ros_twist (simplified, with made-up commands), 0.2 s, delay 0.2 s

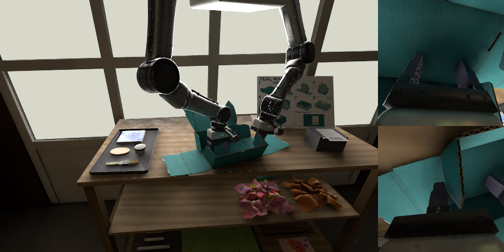R -98 -98 42, 4 25 -97, 17 95 25, 0. L -27 71 16, -7 1 -100, 18 98 0, 70. Base. Camera -580 548 480, 78 -46 -43, -51 -86 -2

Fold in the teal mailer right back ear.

right_twist: {linear: {x: 0.236, y: -0.145, z: 0.007}, angular: {x: 0.00, y: 0.00, z: 0.00}}
right_gripper: {position: 0.000}
left_twist: {linear: {x: 0.000, y: 0.000, z: 0.000}, angular: {x: 0.00, y: 0.00, z: 0.00}}
left_gripper: {position: 0.070}
cmd_vel: {linear: {x: 0.000, y: 0.000}, angular: {z: 0.00}}
